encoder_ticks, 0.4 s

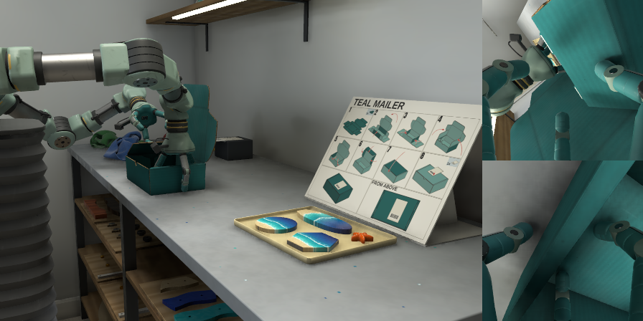R joints 96 17 -114 81 -105 83 128, 554 -86 18, 0 -2 -100, 2 100 -2, 72, tips 0 -43 146, 39 22 147, -38 22 147. L joints 48 30 -23 86 -114 106 93, 543 108 144, 0 -89 -46, 1 46 -89, 77, tips 0 46 147, 41 -23 146, -40 -24 147. Torso joints 362. Base. Camera 83 -1383 330, 45 88 -18, 89 -46 0
3140,2239,748,2965,858,2989,3506,72,0,-43,146,39,22,147,-38,22,147,2593,2384,1787,3030,754,3255,3103,77,0,46,147,41,-23,146,-40,-24,147,362,0,0,2048

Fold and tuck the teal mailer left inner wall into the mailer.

3132,2233,740,2965,847,2984,3518,72,0,-43,146,39,26,148,-36,22,147,2590,2379,1787,3028,754,3250,3104,78,0,47,147,40,-23,146,-40,-23,147,361,0,0,2048
